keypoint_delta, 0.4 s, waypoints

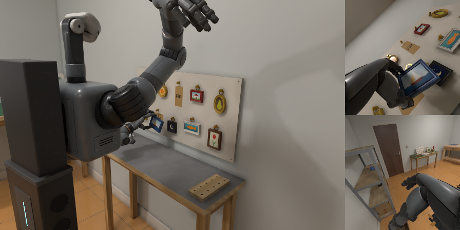R 71 -66 579, 70 71 6, 9 1 -100, 96, tips 17 -10 123, 29 104 124, 6 104 124, -13 40 66. L -120 412 1366, 70 20 68, -31 95 3, 69, tips 17 -5 124, 28 -90 125, 6 -91 125, -14 -43 56. Base. Camera 596, 1 26 96, 100 -2 0

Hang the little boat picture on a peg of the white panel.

R500500500t500500500i500500500m500500500r500500500 L502516542529444502476463508t502474498i499513500m500513499r500500500 B500500500
